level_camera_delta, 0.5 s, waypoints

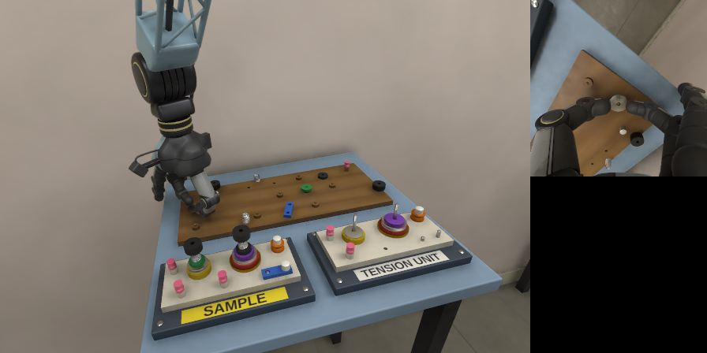R -181 358 510, -2 100 2, -72 -3 70, 22, tips 0 -24 158, 30 104 171, 0 21 160, -30 112 168. Base. Camera 382, -4 50 87, 100 8 0

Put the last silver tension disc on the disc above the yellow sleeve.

R509486496500500500485t500504498i500491504m500493497r500488506
